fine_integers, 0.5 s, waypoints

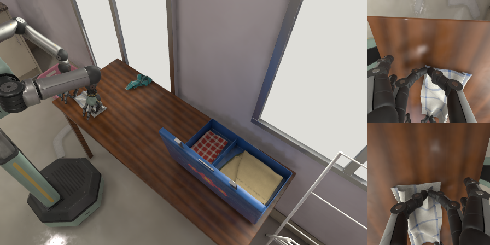R 441 -67 26, -14 0 -99, -99 -3 14, 0, tips 0 -11 145, 23 78 145, 0 5 147, -23 78 145. L 417 161 26, -12 -8 -99, 99 3 -13, 0, tips 0 6 146, 23 -78 145, 0 -9 148, -23 -78 145. Base. Camera 11 -1296 1452, 43 41 -80, 69 -72 0
44055,-6702,2602,21778,-21131,-1510,0,0,-1070,14497,2303,7805,14527,0,543,14718,-2303,7794,14505,41663,16073,2633,-21540,-22288,2256,0,0,559,14586,2303,-7812,14479,0,-938,14838,-2303,-7751,14498,0,0,0

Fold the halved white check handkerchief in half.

43368,-6757,2468,21776,-21120,-1518,0,0,330,13849,2303,7812,14523,0,-1621,13561,-2303,7856,14477,40815,16085,2359,-21544,-22286,2260,0,0,-973,13854,2303,-7823,14475,0,1509,13615,-2303,-7806,14514,3,0,0
